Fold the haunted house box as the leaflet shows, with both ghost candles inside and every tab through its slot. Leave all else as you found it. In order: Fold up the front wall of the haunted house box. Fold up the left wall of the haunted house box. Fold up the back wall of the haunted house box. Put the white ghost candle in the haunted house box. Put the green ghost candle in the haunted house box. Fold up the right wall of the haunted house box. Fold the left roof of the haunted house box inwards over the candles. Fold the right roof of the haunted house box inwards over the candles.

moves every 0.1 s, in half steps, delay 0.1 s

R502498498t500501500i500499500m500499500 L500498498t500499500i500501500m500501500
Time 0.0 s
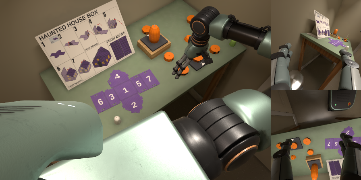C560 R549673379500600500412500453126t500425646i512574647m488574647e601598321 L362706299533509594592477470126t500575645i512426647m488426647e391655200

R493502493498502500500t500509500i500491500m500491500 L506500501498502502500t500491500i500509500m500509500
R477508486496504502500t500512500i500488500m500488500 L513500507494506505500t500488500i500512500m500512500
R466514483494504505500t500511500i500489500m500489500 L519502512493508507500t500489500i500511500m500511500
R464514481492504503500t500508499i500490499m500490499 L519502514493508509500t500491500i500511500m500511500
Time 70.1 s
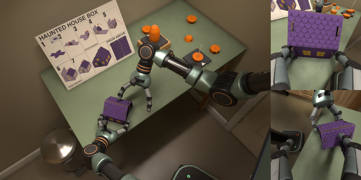C560 R490702355471579445411500546125t500428645i512569647m488571646e573656343 L469722342526551582596494472105t500557647i512436647m488436647e508653250

R505480508 Li500492500
R508472517 L496486480t500508499i500497500
R511462529 L490466457
R525458538 L495448442t500502499
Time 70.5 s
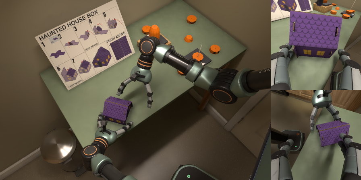C560 R491697358472579445411500546125t500428645i512571647m488571646e574656344 L468721339526551582596494473126t500572646i512428647m488428647e508654249

R542464538 L512434449
R556468541 L522426454
R564470544 L526420456
R558476539 L523430462
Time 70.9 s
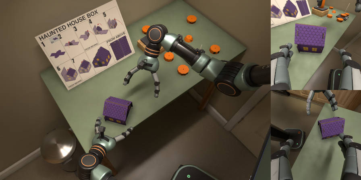C560 R502689368471579445411499546126t500428645i512571647m488571646e582655353 L470705328526551582596495473126t500573646i512428647m488428647e521663236

R530486521 L512462479
L503488494
R498498498 L498498498
hold
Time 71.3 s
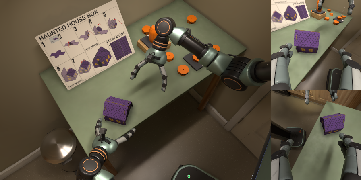C560 R505688371471579445411500546126t500428645i512571647m488571646e585655356 L472700325526551582596494473126t500573645i512428647m488428647e523664233

hold
hold
R506498497
hold
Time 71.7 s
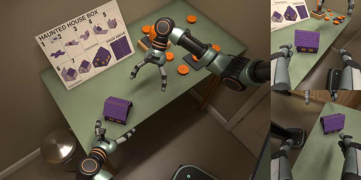C560 R506688371471579445411500546126t500428645i512571647m488571646e585655356 L472700325526551582596494473126t500573645i512428647m488428647e523664233

hold
hold
hold
hold
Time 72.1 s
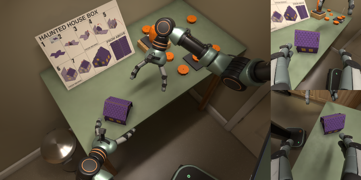C560 R506688371472579445411500546126t500428645i512571647m488571646e586655356 L472700325526551582596494473126t500573645i512428647m488428647e523664233

hold
hold
hold
hold
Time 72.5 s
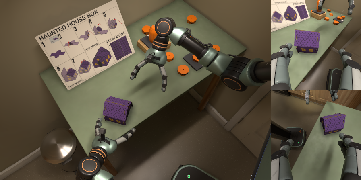C560 R506688371471579445411500546126t500428645i512571647m488571646e586655356 L472700325526551582596494473126t500573645i512428647m488428647e523664233

hold
hold
hold
hold
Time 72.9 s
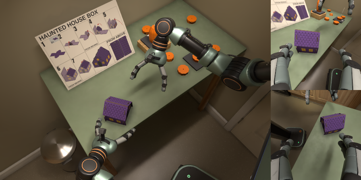C560 R506688371472579445411500546126t500428645i512571647m488571646e586655356 L472700325526551582596494473126t500573645i512428647m488428647e523664233

done
